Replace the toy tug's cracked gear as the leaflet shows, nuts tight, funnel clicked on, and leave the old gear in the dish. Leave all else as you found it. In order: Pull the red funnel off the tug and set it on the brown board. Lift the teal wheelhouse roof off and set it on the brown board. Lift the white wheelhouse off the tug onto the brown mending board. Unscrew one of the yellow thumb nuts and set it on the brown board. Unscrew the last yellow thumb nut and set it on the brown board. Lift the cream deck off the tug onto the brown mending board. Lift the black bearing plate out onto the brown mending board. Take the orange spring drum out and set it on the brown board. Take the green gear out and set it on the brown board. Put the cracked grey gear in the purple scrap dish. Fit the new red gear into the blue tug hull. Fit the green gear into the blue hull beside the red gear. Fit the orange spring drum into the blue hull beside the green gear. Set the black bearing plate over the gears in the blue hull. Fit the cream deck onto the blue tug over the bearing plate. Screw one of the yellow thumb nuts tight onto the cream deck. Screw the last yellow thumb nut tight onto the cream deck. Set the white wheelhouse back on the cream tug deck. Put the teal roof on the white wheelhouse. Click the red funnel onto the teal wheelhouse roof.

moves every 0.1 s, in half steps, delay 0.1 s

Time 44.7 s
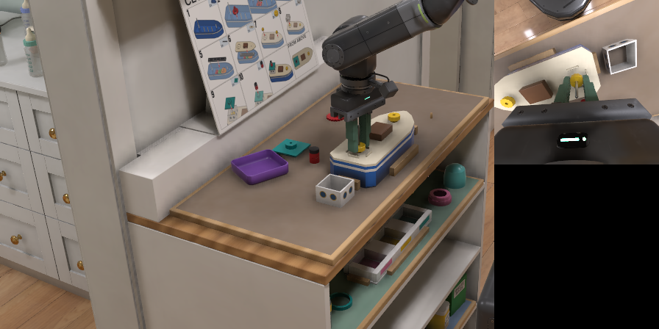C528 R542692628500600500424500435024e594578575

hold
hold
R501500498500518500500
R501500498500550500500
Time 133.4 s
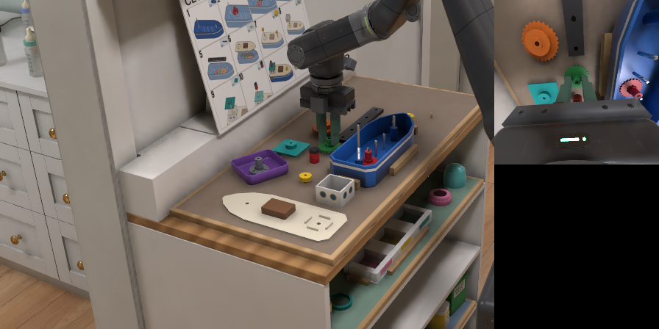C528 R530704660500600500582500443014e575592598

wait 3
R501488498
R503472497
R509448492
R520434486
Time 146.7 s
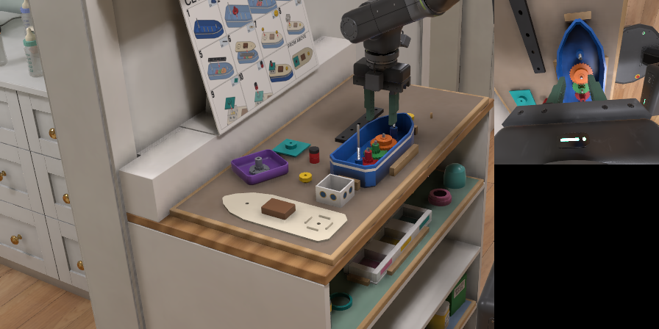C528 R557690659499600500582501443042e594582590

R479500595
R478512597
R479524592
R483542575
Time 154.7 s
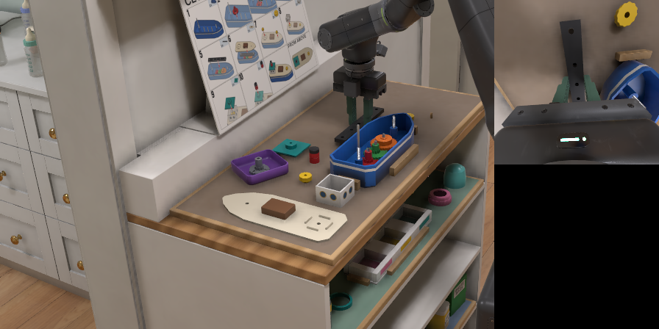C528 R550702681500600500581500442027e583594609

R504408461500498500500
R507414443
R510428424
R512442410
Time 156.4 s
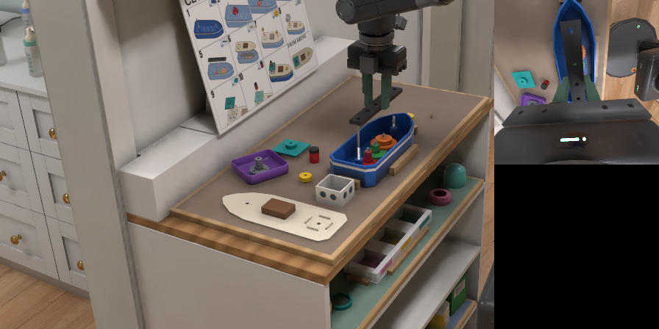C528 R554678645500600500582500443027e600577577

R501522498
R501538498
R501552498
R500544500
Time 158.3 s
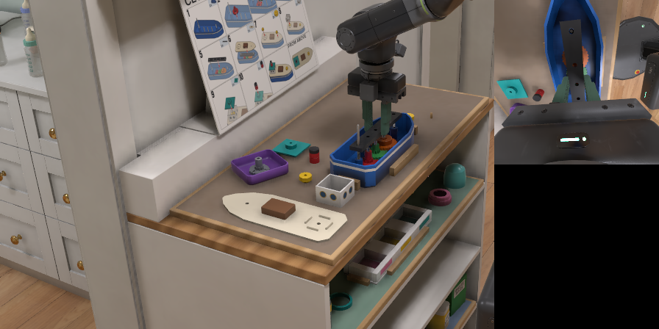C528 R554692645500600500582500443027e595579583

R501518498
R501516498
R501512498
R501510498
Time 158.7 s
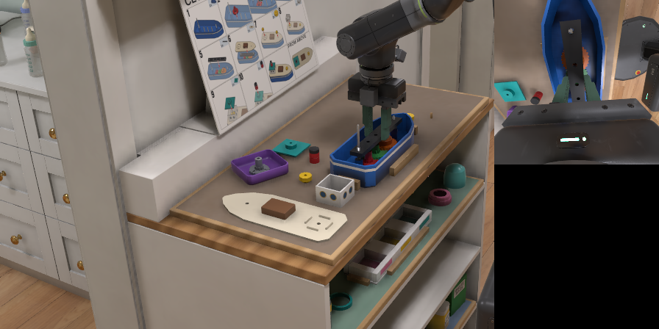C528 R554696645500600500582500443027e593580584

R500510497
R500510497
hold
hold
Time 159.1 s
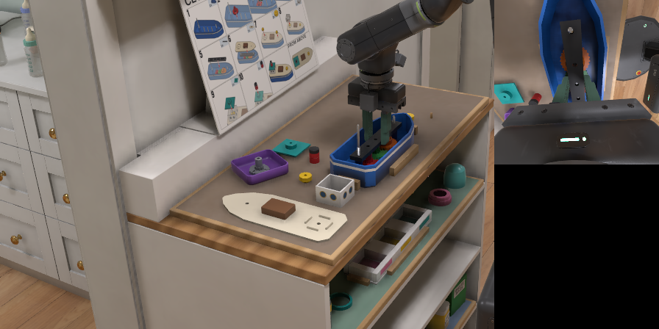C528 R554698645500600500582500443027e593580585

hold
R501500498501500498515
hold
hold
hold
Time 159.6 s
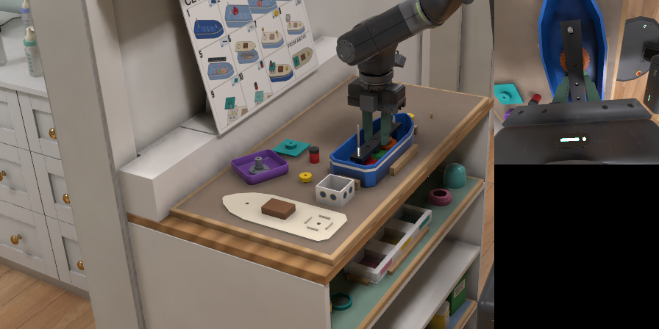C528 R554698645500600500582500443036e592580585

hold
hold
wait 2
R500484500
R498466499500498500512
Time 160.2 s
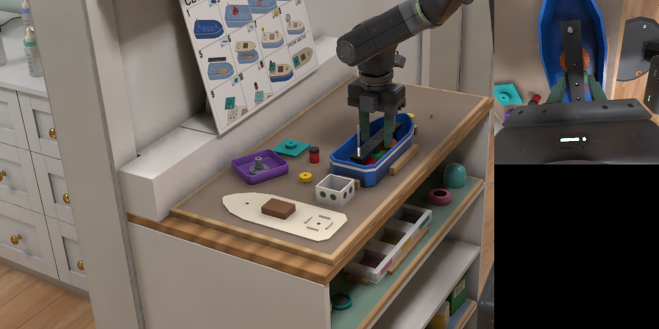C528 R554698645501600500582500443042e593580584

R494440492502488501500
R484420481500474500500
R463420463500462500500
R442436445500452500500
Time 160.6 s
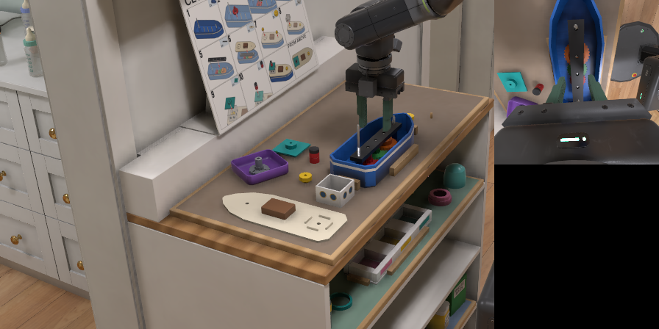C528 R551685642500600501589500454052e598577577

R430458432500446500500
R425474428499444502500
R422488425497440500500
R420498424498438499500
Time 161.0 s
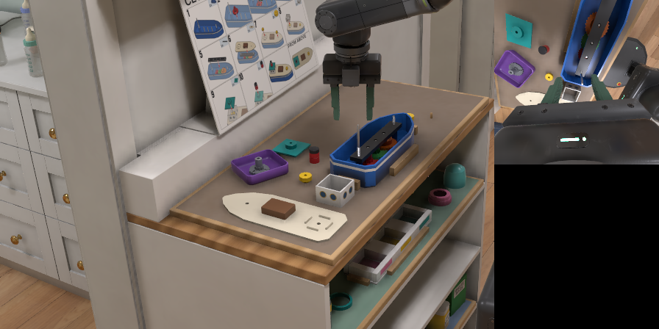C528 R536676628500600501600500492054e597577571

R419506425500438500500
R422512425499438502500
R422518425499438502500
R423526426499440502500
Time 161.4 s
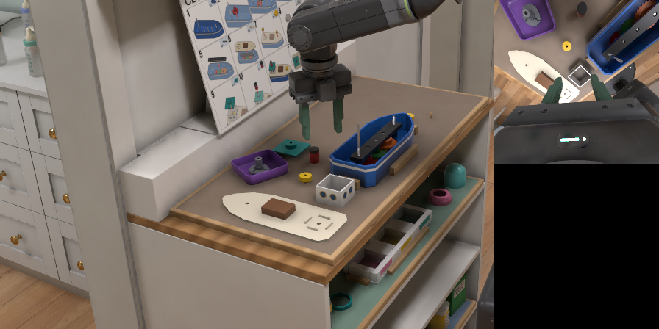C528 R519678612500600500593500538054e589578568

R427540432499442502500
R434554438499446502500
R451570453499454502500
R468578467499464502500
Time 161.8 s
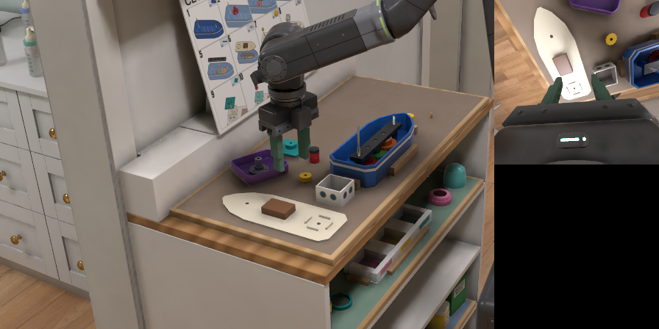C528 R504688598500600500569500572054e576583566

R485564484500476500500
R495542493500486500500
R501518498
hold
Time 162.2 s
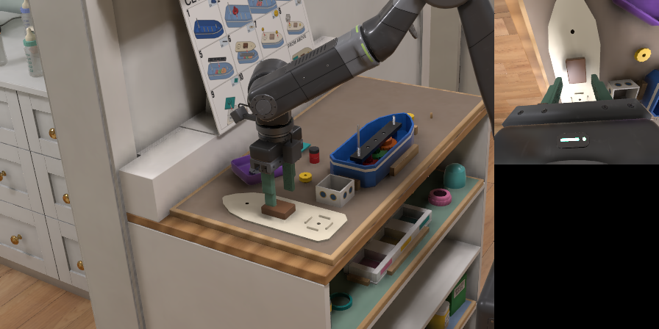C528 R501700595500600500557500582054e570586566

hold
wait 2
R503500503
hold
hold
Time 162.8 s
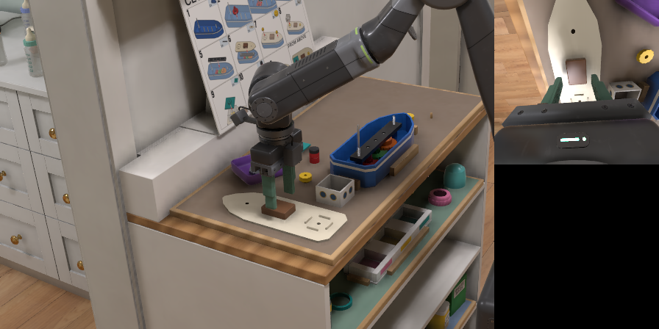C528 R501700595500600500557500582054e570586566

R503498500
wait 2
R503514500
R501528498
R500532500
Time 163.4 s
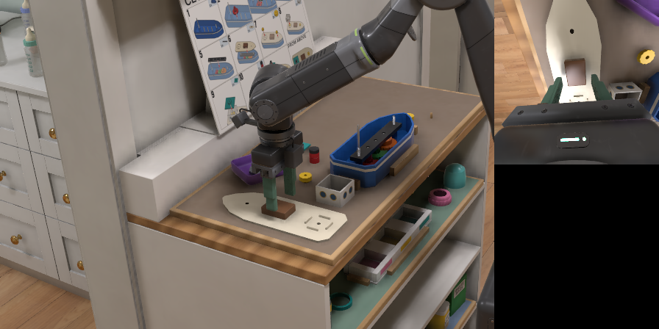C528 R501703595500600500557500582054e568587567

R503524500
R503514500
hold
hold
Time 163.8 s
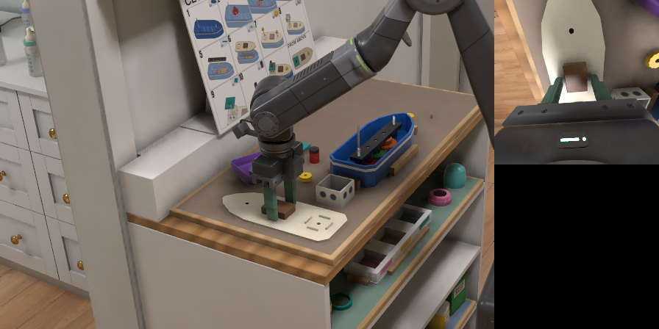C528 R501707595500600500557500582054e566588567

R502498501500500500460
R502498501500500500460
R503498500500500500460
hold
R503498500502500501461
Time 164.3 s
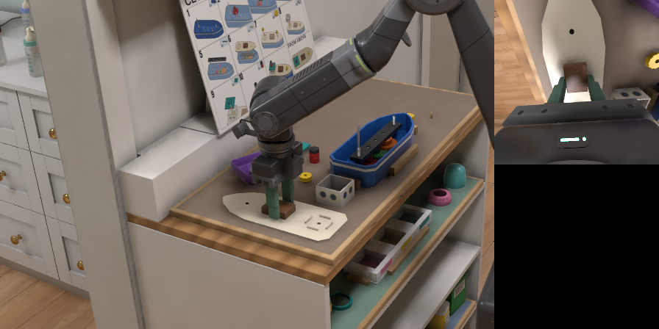C528 R501707595500600500557500582039e566588567

hold
hold
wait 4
R500484500499502502500
R502466501499508502500
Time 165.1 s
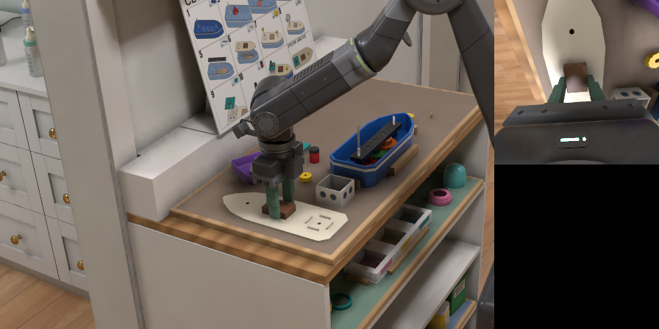C528 R501707595500600500557500582039e567588567

R509438505500520500500
R516414512500532500500
R527402523500544500500
R538406535500552500500
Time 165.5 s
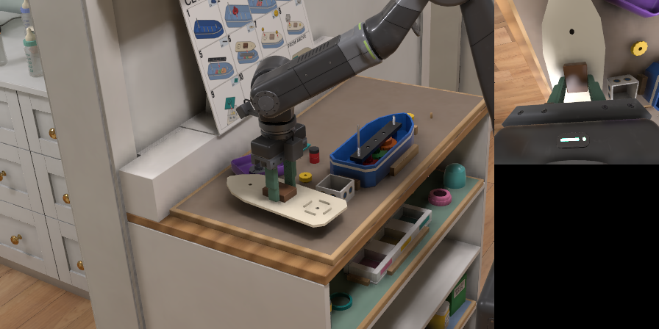C528 R503692597499600500571501571039e577583566

R553422548500556500500
R565436559500558500500
R575452567501562498500
R579466571501564498500
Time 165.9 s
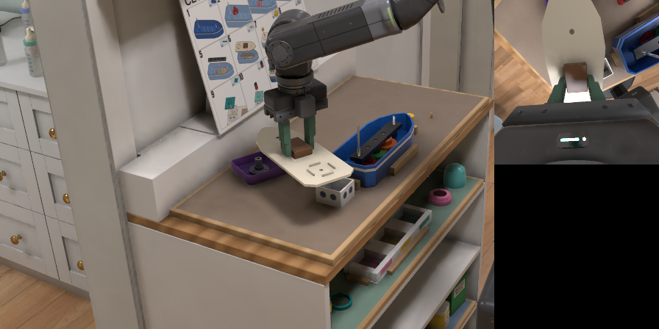C528 R515677608499600500594501535039e590578568

R581482572500564500500
R582490573500562500500
R582494573501560498500
R581496575501558498500
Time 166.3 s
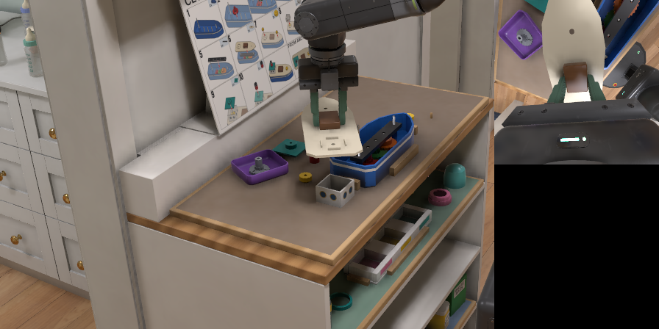C528 R532673624499600500599501488039e598576571

R581498575501554498500
R581500572500550500500
R570502563500540500500
R555506550501528498500
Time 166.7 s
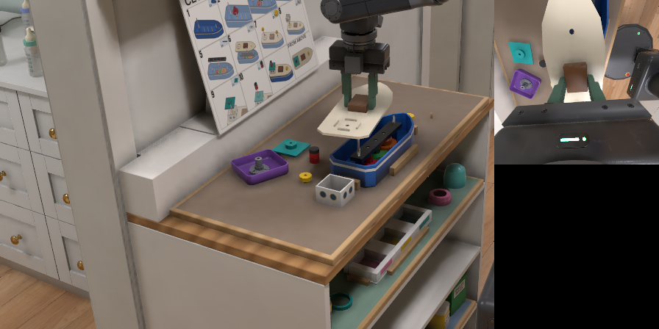C528 R548673639499600500587500451039e602576574

R533510529501514498500
R514514512
hold
hold
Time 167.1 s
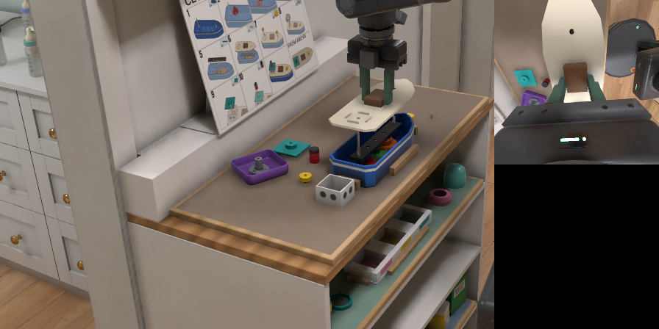C528 R554676645500600500582500443039e601576576

R500498497
hold
R501498498500502500500
R501498498
R501500498
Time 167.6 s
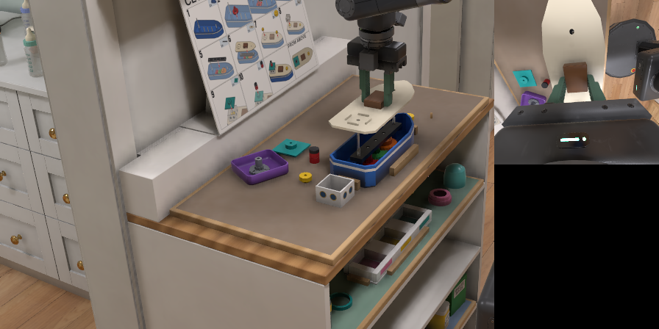C528 R554676645500600500582500443039e601576576

R501504498
R501508498
R501514498
R501528498
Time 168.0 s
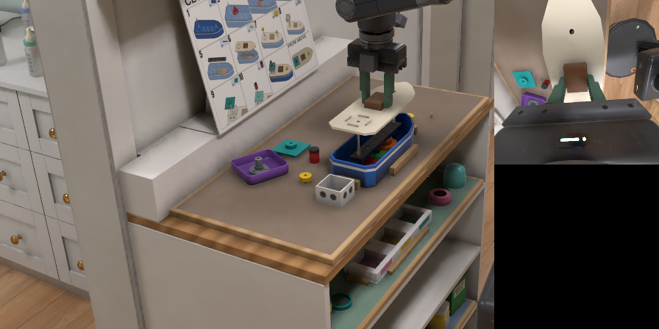C528 R554677645500600500582500443039e601577577

R501546498
R501550498
R500536500
R500518497
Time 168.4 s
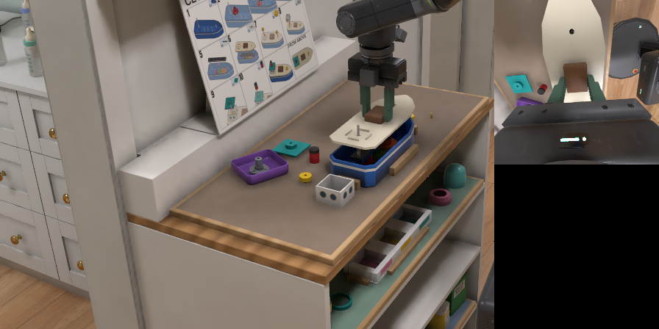C528 R554687645500600500582500443039e597578580

R500506497
R501500498
hold
hold
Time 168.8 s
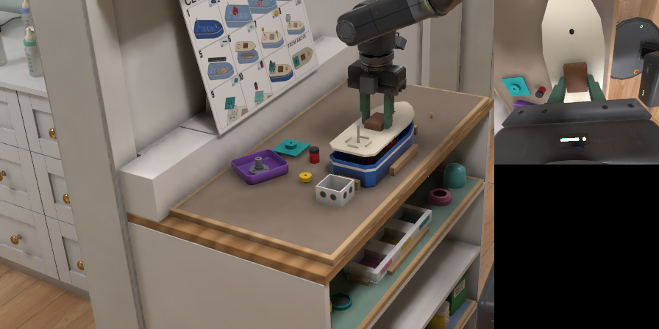C528 R554688645500600500582500443039e597578581

hold
hold
R500498497
R498498496
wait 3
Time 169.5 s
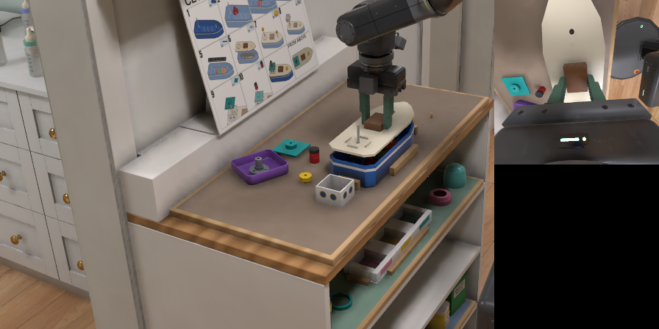C528 R554688645500600500582500443039e597578581

R503500500
R503504500
R501508498
R501510498
R503506497
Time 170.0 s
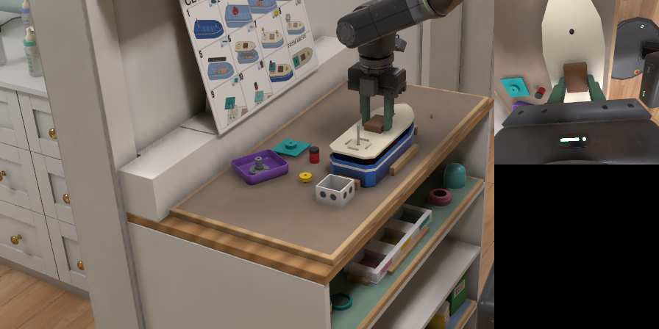C528 R554690645500600500582500443039e596579581

hold
hold
hold
R501506498
R501512498
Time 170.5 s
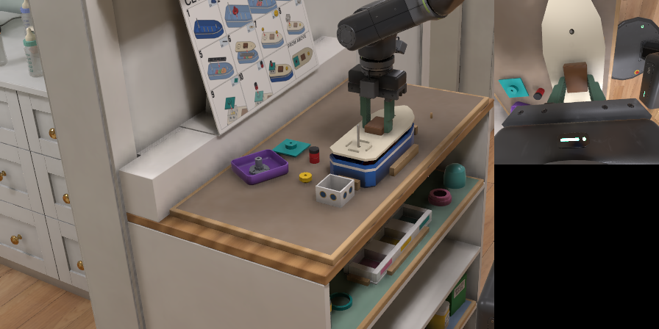C528 R554691645500600500582500443039e596579582

R501514498
R500510497
R500506497
hold
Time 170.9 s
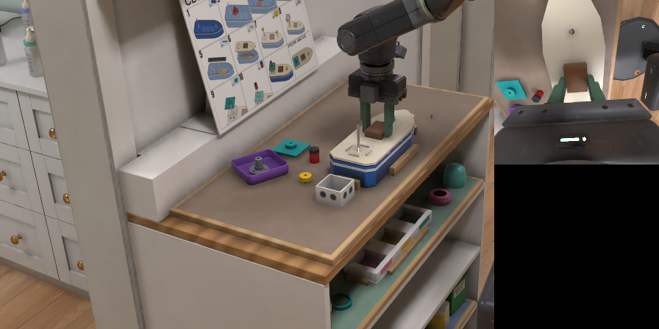C528 R554694645500600500582500443039e595579583

hold
R501500498500500500515
hold
hold
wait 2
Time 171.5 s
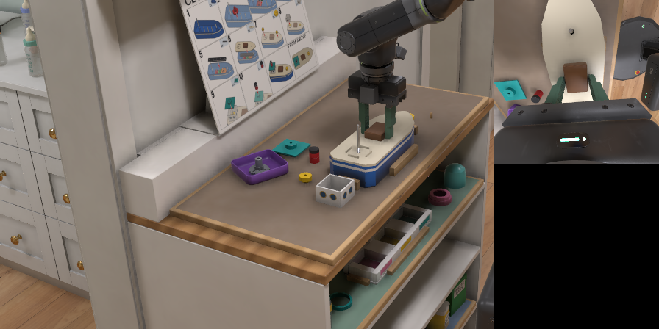C528 R554694645500600500582500443054e594579583

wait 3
R500484500
R502470501502500501485
R508466507502494501500
R513472519500486500500
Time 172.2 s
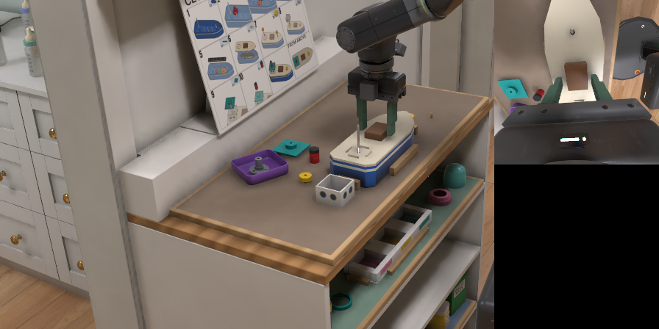C528 R554691645500600500582500443054e596579582

R526476543498468499500
R538480569501448498500
R548482586500430500500
R552484592500416500500
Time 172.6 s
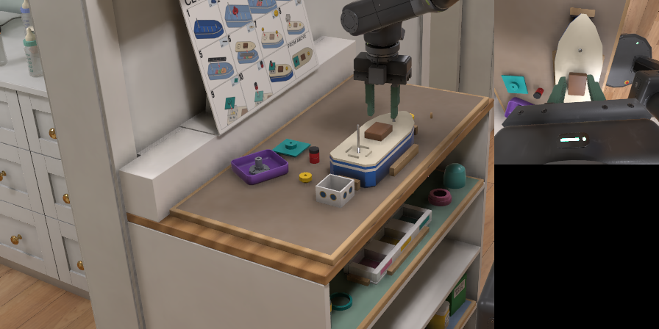C528 R560685656500600500595500469039e597580587

R555490595500408500500
R554498594501404498500
R552516590503406500500
R547536583503410500500
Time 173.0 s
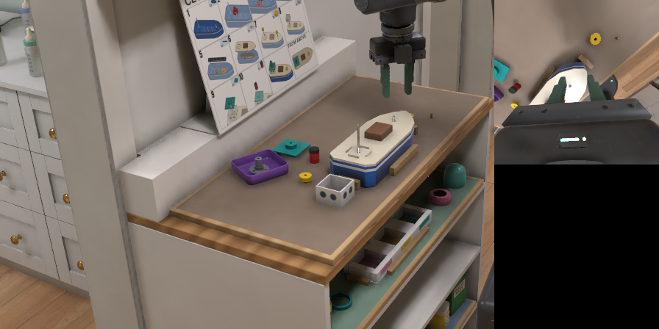C528 R572684677500600499593500536039e597585600

R537560564501420498500
R523574541501434498500
R511564518502458501500
R506544502502478501500
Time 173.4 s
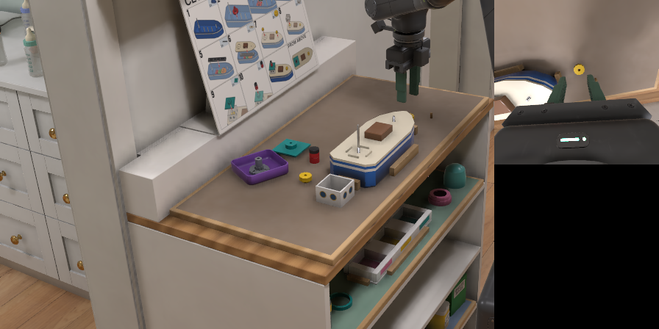C528 R578698690500600499562501579039e596592613

R503520497
R500504497501498498500
R500498497
R500498497500500500500
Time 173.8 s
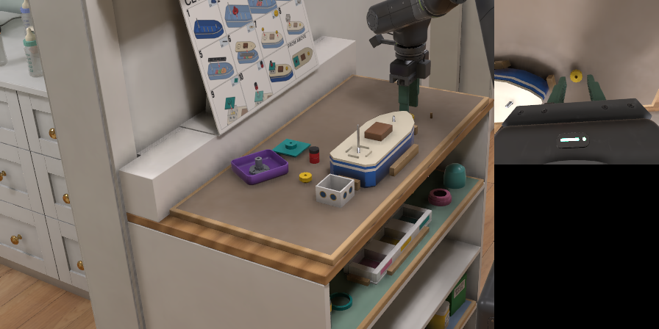C528 R579702690500600500557500582039e595592614

R500500497
R500510497
R500522497
R500526497
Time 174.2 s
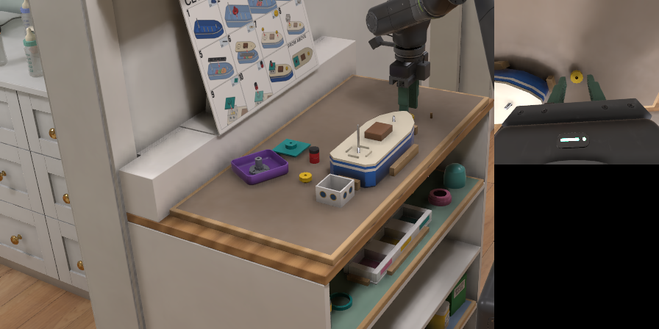C528 R579704690500600500557500582039e595593615

R500522497
hold
R501502498
hold
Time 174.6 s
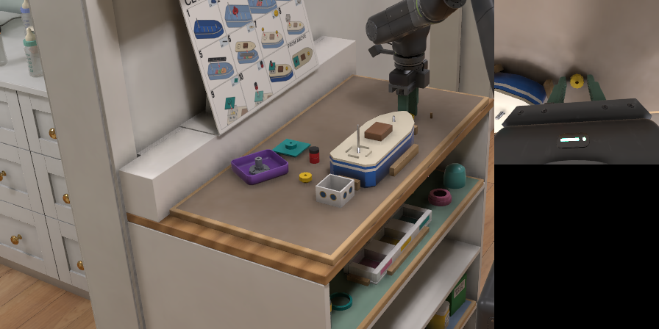C528 R579707690500600500557500582039e594594616

R501498498500500500461
hold
hold
hold
hold
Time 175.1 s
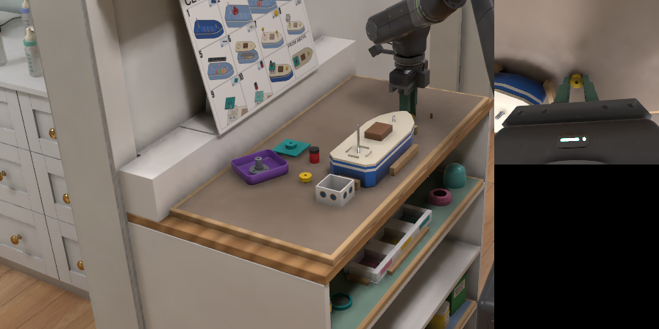C528 R579707690500600500557500582023e594594616

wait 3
R500486497500486500500
R498470496500468500500
R497452492502440501500
R495440485500414500500
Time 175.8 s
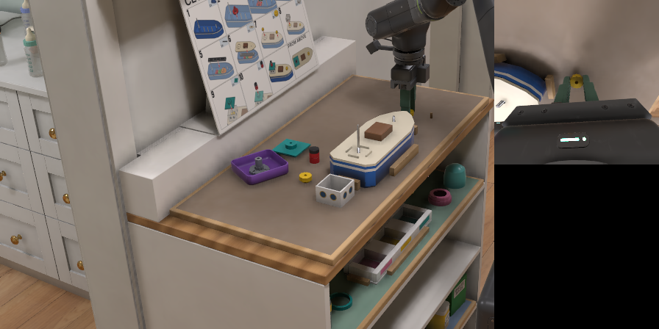C528 R578702689500600500536500593023e595592613

R491440477500400500500
R489448470500398500500
R486456464500396500500
R484462460500394500500
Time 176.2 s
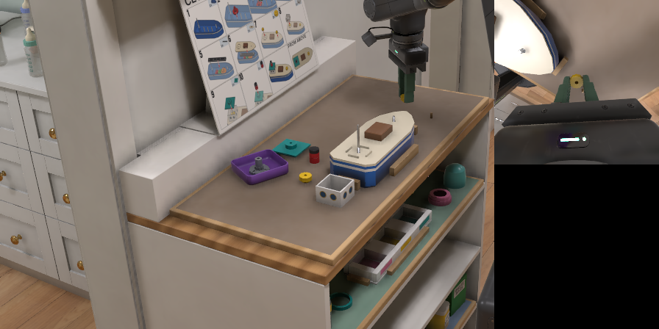C528 R576691684500600500462500593023e597587605

R482468456500394500500
R479474453500396500500
R478476452500396500500
R477478446500396500500
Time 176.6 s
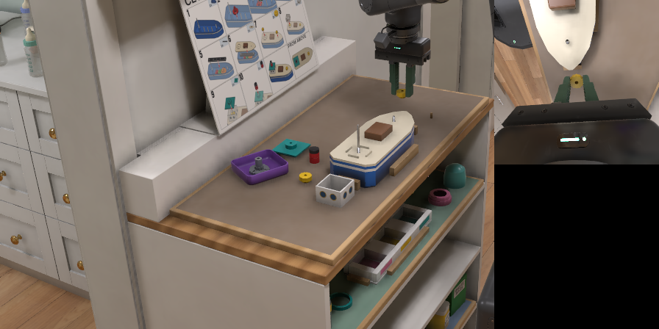C528 R571685674500600500408500539023e598583597

R476478442500398500500
R476482442500406500500
R481490455499432502500
R488498471499460502500
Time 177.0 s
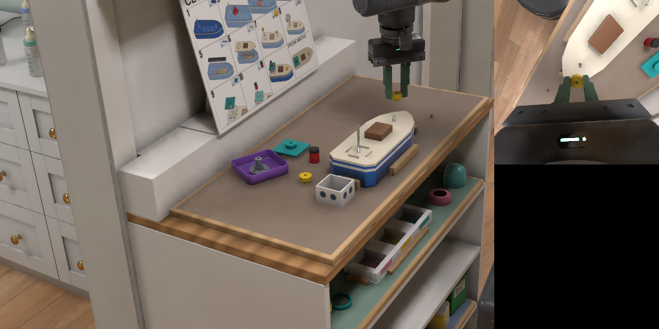C528 R567682663500600500403500475023e599580588

R495502488500480500500
R498500496500494500500
hold
hold
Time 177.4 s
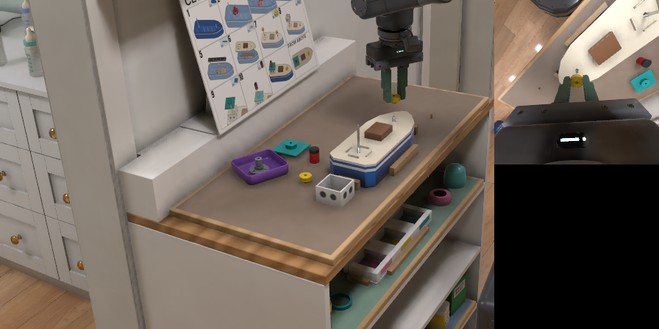C528 R566682662500600500406500467023e599579587

R500516497
R500530497
R500536497
R500532497
